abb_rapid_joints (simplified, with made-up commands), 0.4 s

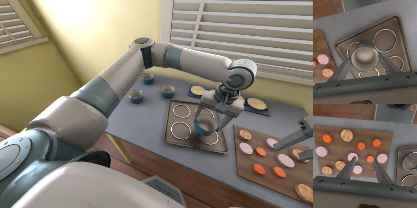R joints 127 62 -123 127 -76 81 -121, 461 -339 110, 0 0 -100, 0 100 0, 62. L joints 95 10 -87 112 96 -92 102, 461 -53 85, 0 1 -100, 0 100 1, 91. Torso joints 639. Base. Camera 126 33 503, 61 31 -73, 45 -89 0
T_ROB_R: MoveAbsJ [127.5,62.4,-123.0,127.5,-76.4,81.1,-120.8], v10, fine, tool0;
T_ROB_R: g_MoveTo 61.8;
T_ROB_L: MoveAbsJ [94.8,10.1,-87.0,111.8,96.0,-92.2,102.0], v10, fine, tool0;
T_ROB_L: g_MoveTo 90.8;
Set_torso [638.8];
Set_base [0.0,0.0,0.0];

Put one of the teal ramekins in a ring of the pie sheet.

T_ROB_R: MoveAbsJ [127.5,62.3,-122.9,127.5,-76.4,81.1,-120.8], v10, fine, tool0;
T_ROB_L: MoveAbsJ [93.8,5.9,-87.8,108.5,94.2,-91.3,102.7], v100, fine, tool0;
T_ROB_L: g_MoveTo 83.8;
